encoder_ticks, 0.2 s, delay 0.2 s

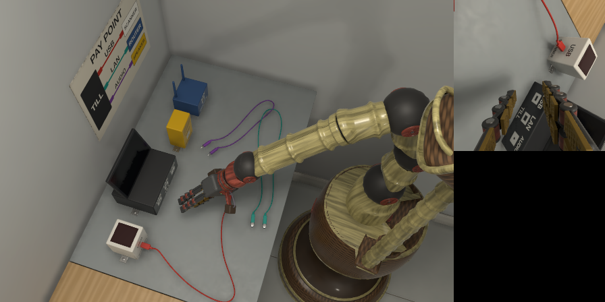R joints -30 -5 20 112 3 14 73, 555 314 129, 53 33 -78, 53 59 61, 42. Torso joints 69. Camera 234 709 1408, 21 -42 -88, -90 -43 -1
1701,1995,2280,3320,2087,2206,2874,42,69

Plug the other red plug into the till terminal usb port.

1738,2083,2223,3225,2073,2539,3027,42,69
